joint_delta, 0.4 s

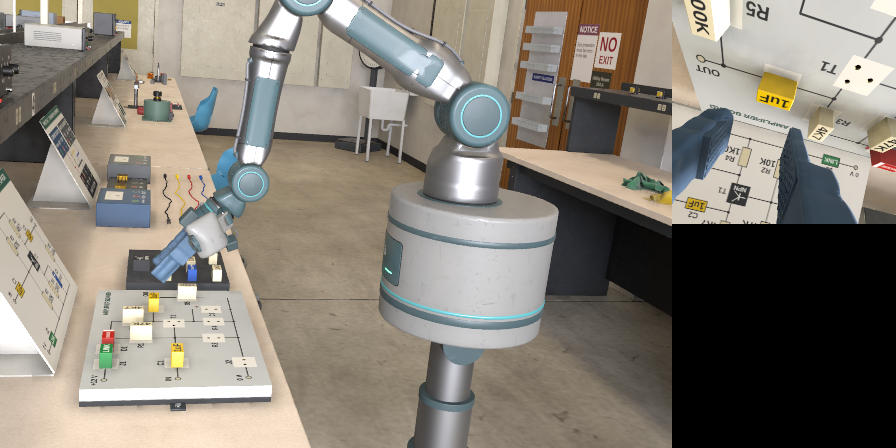R joints -2 54 120 -5 -34 1, 622 36 113, 63 7 -77, -11 99 0, 44. Torso joints 422. Base. Camera 498 1468 597, -14 -96 -24, -99 12 9

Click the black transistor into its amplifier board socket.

R644521433315533556500 B500500500
